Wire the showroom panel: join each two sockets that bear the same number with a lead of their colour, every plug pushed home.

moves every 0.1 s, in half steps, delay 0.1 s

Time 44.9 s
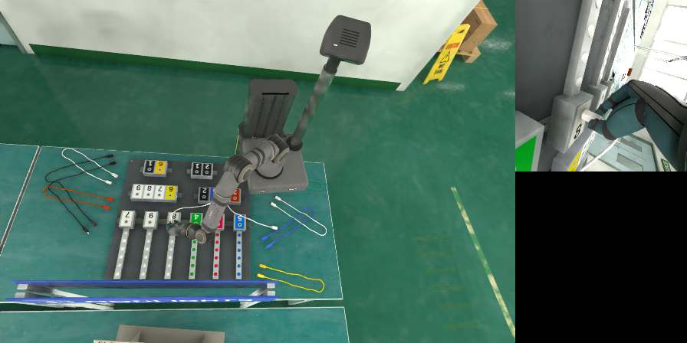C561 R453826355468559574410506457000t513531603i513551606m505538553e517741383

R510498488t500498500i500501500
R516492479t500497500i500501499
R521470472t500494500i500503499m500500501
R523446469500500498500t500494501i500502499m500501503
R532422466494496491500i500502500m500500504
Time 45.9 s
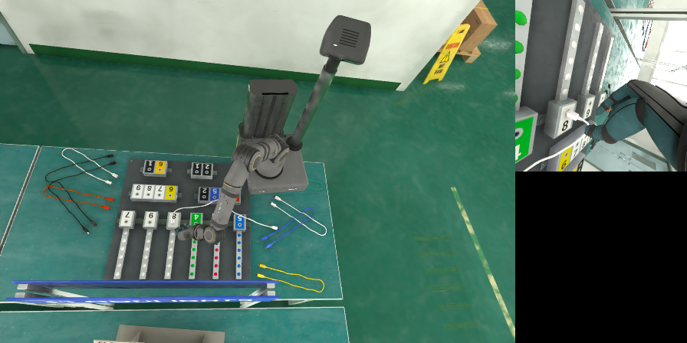C561 R465810345471568567414513450012t513523605i513557605m505537559e524726389

R630488486477484464500m500500502
R632494488477482464500
R632498488477482464500m500500501
R632498488477482462500m500499501e530466543
R630498488477484462500e528470542
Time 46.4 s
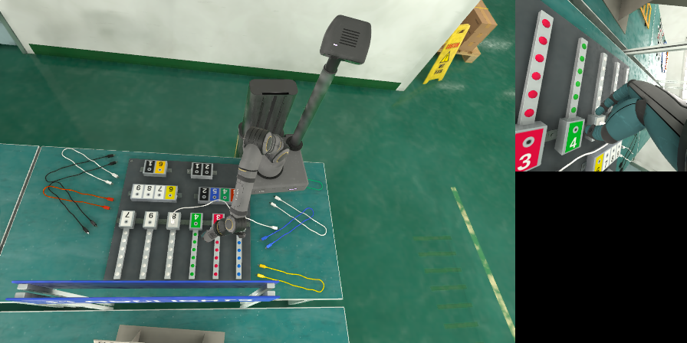C561 R496805340485586549429525435012t513522605i513556605m506537562e532713400

R630498488477484462500e527474538
R630498488477482464500
R630500488477482462500
R630500488477482462500
R630500486477482462500
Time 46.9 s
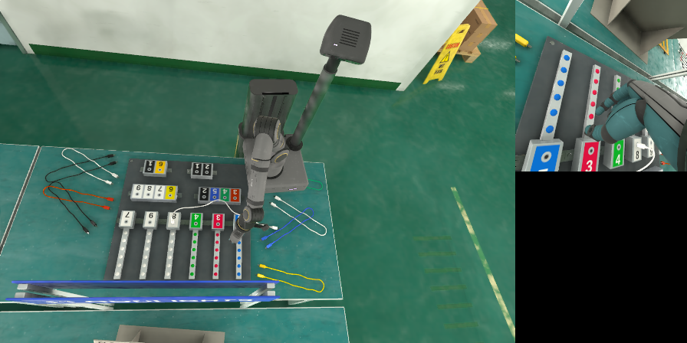C561 R526805337504595532446529421011t513522605i513556605m506536562e539707408

R630500486477482462500
R630502486477482462500e494500511
R630502486477482462500
R630500486477482462500
R630500486477482462500
